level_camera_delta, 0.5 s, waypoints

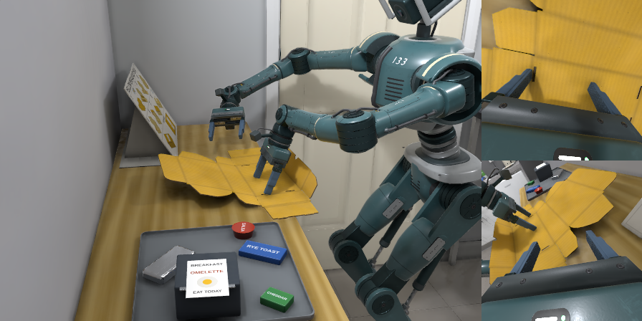R -58 542 1561, -8 41 -91, -98 11 14, 90. L 57 607 1330, -36 93 -8, -23 0 97, 109. Base. Camera 1425, -1 38 93, 100 1 0

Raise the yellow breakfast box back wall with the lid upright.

R442521485476536470500 L501515499497501497501 B500500500
